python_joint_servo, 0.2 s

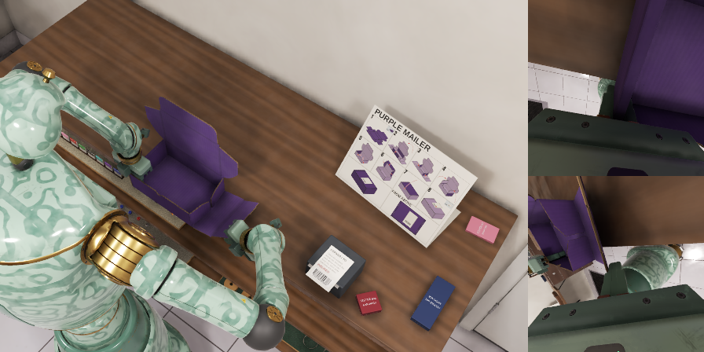R joints 28 63 -60 103 109 -52 31, 354 -230 53, 6 63 -77, 0 -77 -63, 0. L joints 67 32 -107 101 81 -78 102, 361 134 15, 0 0 -100, 0 -100 0, 9. Torso joints 424. Base. Camera -211 -731 1493, 46 32 -83, 59 -80 2
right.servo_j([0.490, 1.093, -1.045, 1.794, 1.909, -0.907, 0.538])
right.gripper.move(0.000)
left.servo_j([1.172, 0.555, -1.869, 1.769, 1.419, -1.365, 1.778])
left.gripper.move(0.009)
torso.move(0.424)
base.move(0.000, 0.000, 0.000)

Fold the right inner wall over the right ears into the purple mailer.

right.servo_j([0.601, 1.085, -1.068, 1.901, 1.909, -1.025, 0.759])
left.servo_j([1.167, 0.551, -1.869, 1.762, 1.419, -1.359, 1.764])
left.gripper.move(0.000)
